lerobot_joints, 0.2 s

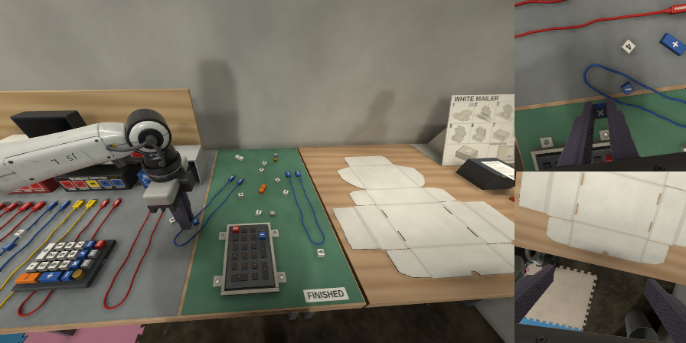R joints 33 126 -25 96 121 -98 -9, 257 -561 271, 0 0 -100, 0 -100 0, 128. L joints 92 35 -88 102 -88 93 -27, 450 133 84, 0 1 -100, 100 -8 0, 18. Torso joints 294. Base. Head -8 39. Camera 155 -12 474, 77 -11 -63, -14 -99 0
{"right_j1.pos": 33.0, "right_j2.pos": 126.3, "right_j3.pos": -25.4, "right_j4.pos": 96.5, "right_j5.pos": 121.4, "right_j6.pos": -98.4, "right_j7.pos": -9.4, "right_grip.pos": 100, "left_j1.pos": 91.7, "left_j2.pos": 34.6, "left_j3.pos": -87.7, "left_j4.pos": 101.9, "left_j5.pos": -88.1, "left_j6.pos": 93.3, "left_j7.pos": -27.1, "left_grip.pos": 14, "t1.pos": 293.7, "forward.pos": 0.0, "left.pos": 0.0, "turn_left.pos": 0.0, "pan.pos": -8.3, "tilt.pos": 39.1}

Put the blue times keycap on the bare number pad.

{"right_j1.pos": 33.6, "right_j2.pos": 126.1, "right_j3.pos": -26.2, "right_j4.pos": 97.1, "right_j5.pos": 121.1, "right_j6.pos": -97.8, "right_j7.pos": -9.3, "right_grip.pos": 100, "left_j1.pos": 91.5, "left_j2.pos": 25.1, "left_j3.pos": -88.8, "left_j4.pos": 99.9, "left_j5.pos": -88.3, "left_j6.pos": 91.5, "left_j7.pos": -19.6, "left_grip.pos": 0, "t1.pos": 298.4, "forward.pos": 0.0, "left.pos": 0.0, "turn_left.pos": 0.0, "pan.pos": -8.3, "tilt.pos": 39.1}
